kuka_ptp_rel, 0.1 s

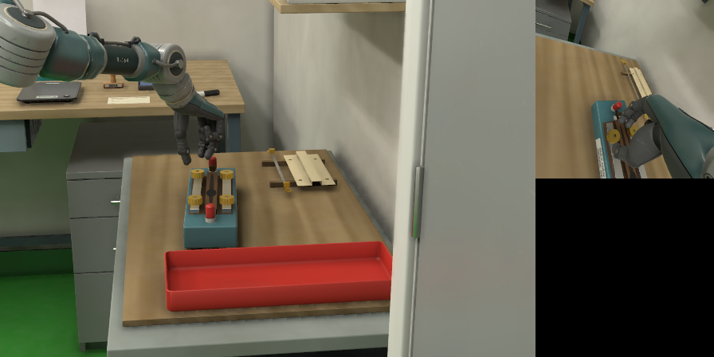R joints 49 64 -75 116 59 -41 8, 457 -148 113, 0 0 -100, 69 72 0, 34, tips 15 22 124, 24 72 126, 6 72 125, -10 40 66, -21 39 59. Torso joints 791. Base. Camera 415 -1785 623, 10 94 -32, 99 -11 0

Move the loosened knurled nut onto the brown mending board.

PTP_REL {A1 -2.92, A2 -1.35, A3 2.19, A4 2.21, A5 -9.44, A6 -5.75, A7 13.43}
GRIP(34.0)
